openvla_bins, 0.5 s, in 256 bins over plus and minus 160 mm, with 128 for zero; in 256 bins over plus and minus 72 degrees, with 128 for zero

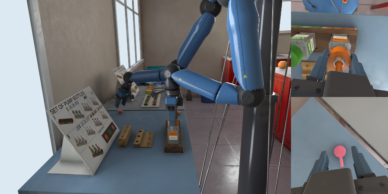R -175 52 1524, -31 79 53, 66 -22 72, 52. L 126 111 1001, 6 96 26, -25 26 -93, 46. Base. Camera 499, -5 -97 -26

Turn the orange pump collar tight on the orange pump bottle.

128 128 128 128 128 128 141 128 128 128 128 132 130 160 128 128 128
